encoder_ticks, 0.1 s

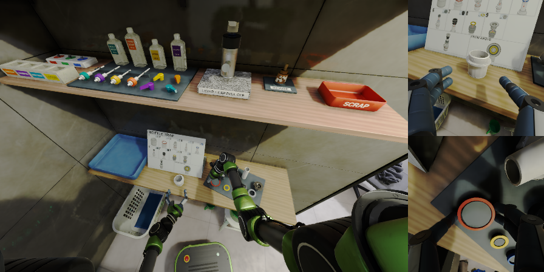R joints -4 13 73 37 -98 73, 516 -131 27, 1 -2 -100, 38 -93 2, 63, tips 0 -41 146, 12 39 147, -12 40 147. L joints -5 -23 82 113 -41 -28, 458 128 51, 97 -3 -23, -3 -100 0, 84, tips 0 51 145, 12 -50 147, -12 -50 147. Torso joints 808. Base. Camera 112 -8 934, 68 -7 -73, -11 -99 0
2008,2195,2880,2467,931,2875,63,0,-41,146,12,39,147,-12,40,147,1989,1786,2981,3334,1585,1726,84,0,51,145,12,-50,147,-12,-50,147,808,0,0,2048

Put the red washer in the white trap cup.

2008,2195,2886,2468,927,2878,47,0,-35,145,12,35,146,-12,35,146,1989,1786,2981,3334,1585,1726,85,0,52,146,12,-50,147,-12,-50,147,808,0,0,2048
